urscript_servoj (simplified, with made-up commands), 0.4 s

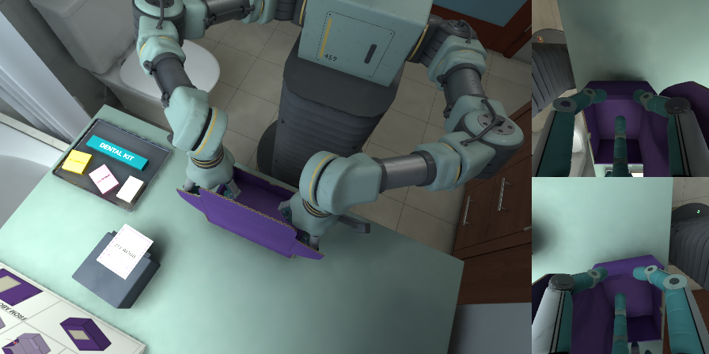R joints 110 28 -99 79 -112 115 54, 564 -168 97, 0 0 -100, -74 67 0, 43, tips 0 -30 146, 26 15 146, -25 15 146. L joints 109 12 -97 68 -110 115 46, 570 45 99, 0 -1 -100, 88 47 0, 45, tips 0 30 147, 27 -15 147, -26 -15 147. Torso joints 251. Base. Camera 770 7 745, -38 -11 -92, -38 93 4
right: servoj([1.9173, 0.4885, -1.7192, 1.3754, -1.9491, 2.0129, 0.9455])
right: rq_move(178)
right: set_thumb([0.000, -0.030, 0.146])
right: set_index([0.026, 0.015, 0.146])
right: set_middle([-0.025, 0.015, 0.146])
left: servoj([1.8938, 0.2036, -1.6843, 1.1902, -1.9269, 2.0068, 0.8052])
left: rq_move(175)
left: set_thumb([0.000, 0.030, 0.147])
left: set_index([0.027, -0.015, 0.147])
left: set_middle([-0.026, -0.015, 0.147])
set_torso([0.251])
set_base([0.000, 0.000, 0.0000])

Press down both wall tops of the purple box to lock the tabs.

right: servoj([1.9150, 0.4763, -1.7190, 1.3858, -1.9403, 2.0020, 0.8860])
right: set_index([0.025, 0.015, 0.146])
right: set_middle([-0.026, 0.015, 0.146])
left: servoj([1.8836, 0.1847, -1.6766, 1.2010, -1.9289, 1.9980, 0.8313])
left: set_thumb([0.000, 0.031, 0.147])
left: set_index([0.027, -0.016, 0.147])
left: set_middle([-0.027, -0.015, 0.146])
